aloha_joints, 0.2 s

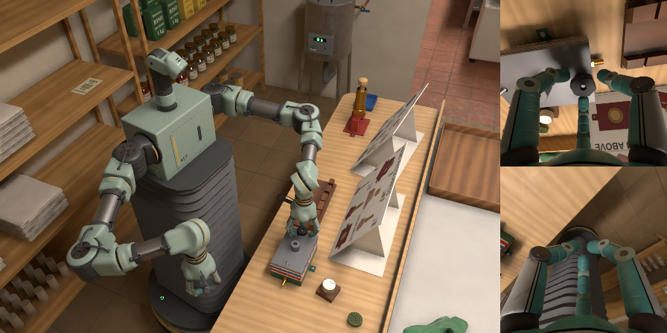R joints 81 64 -72 113 -134 125 -22, 432 -351 181, 0 0 -100, -89 -45 0, 14, tips 0 -15 147, 13 8 147, -13 8 146. L joints 89 17 -98 84 -120 98 159, 535 50 102, 0 0 -100, -53 85 0, 45, tips 0 31 146, 26 -15 146, -27 -16 146. Torso joints 384. Base. Camera 1000 -807 1278, -46 58 -67, 81 58 -5
[1.549, 0.290, -1.704, 1.459, -2.102, 1.719, 2.769, 0.32, 0.000, 0.031, 0.146, 0.026, -0.015, 0.146, -0.027, -0.016, 0.146, 1.408, 1.121, -1.257, 1.967, -2.337, 2.178, -0.391, 0.10, 0.000, -0.015, 0.147, 0.013, 0.008, 0.147, -0.013, 0.008, 0.146, 0.384, 0.000, 0.000, 0.000]

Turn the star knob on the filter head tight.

[1.553, 0.289, -1.710, 1.456, -2.094, 1.714, 2.717, 0.20, 0.000, 0.020, 0.146, 0.016, -0.009, 0.146, -0.018, -0.010, 0.146, 1.408, 1.121, -1.258, 1.967, -2.337, 2.178, -0.391, 0.10, 0.000, -0.014, 0.147, 0.013, 0.008, 0.147, -0.013, 0.008, 0.146, 0.384, 0.000, 0.000, 0.000]
